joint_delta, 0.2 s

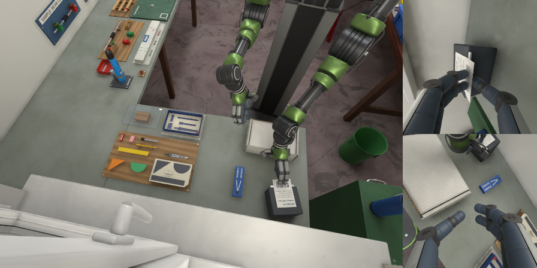R joints 0 1 91 28 -102 6, 514 -121 161, 49 36 -80, 87 -30 39, 16, tips 0 -17 145, 12 16 146, -12 17 147. L joints -21 28 30 -24 -44 61, 684 117 82, 81 37 -45, -41 -19 -89, 3, tips 0 10 146, 12 -11 147, -12 -9 147. Torso joints 810. Base. Camera 1027 -81 974, -42 -20 -89, -39 92 -3

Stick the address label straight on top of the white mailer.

R500500500500500500499t500500500i500500500m500500500 L500501499500501500497t500496500i500506499m500504500 B500500500
